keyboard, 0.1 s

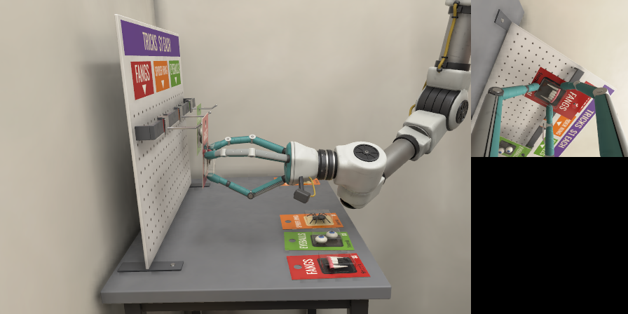R -55 190 716, -100 -8 5, 8 -100 -1, 53, tips 0 -31 199, 29 17 199, -29 17 200. Base. Camera 1192, -1 25 97, 100 5 0

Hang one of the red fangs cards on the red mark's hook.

> a8 f2 x15
